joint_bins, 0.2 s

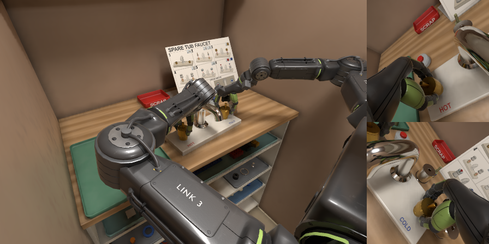R joints 109 64 -105 108 80 -57 31, 514 -271 63, -1 0 -100, 95 30 -1, 35, tips 14 22 124, 25 72 125, 6 72 125, -10 40 61, -21 40 55. L joints 102 12 -96 90 66 -76 76, 537 -41 67, 0 1 -100, -99 10 1, 35, tips 17 -21 124, 24 -71 125, 6 -71 124, -10 -40 61, -21 -40 55. Torso joints 307. Base. Camera 111 354 505, 60 -56 -57, -69 -72 -1

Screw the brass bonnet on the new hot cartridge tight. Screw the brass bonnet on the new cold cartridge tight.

141 113 113 140 93 97 226 54 128 128 128 128 128 128 128 128 128 128 128 128 128 128 128 125 143 130 128 150 168 49 54 128 128 128 128 128 128 128 128 128 128 128 127 128 128 127 128 128 128 128
